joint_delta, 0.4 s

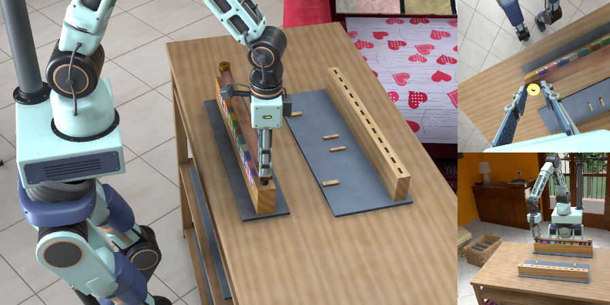R joints 15 19 -12 121 5 41 -18, 393 -172 148, 0 -1 -100, 21 98 -1, 37. Torso joints 387. Base. Camera 57 -1341 1169, 17 76 -63, 97 -23 -1

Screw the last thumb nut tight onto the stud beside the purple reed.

R589497600499450500064500
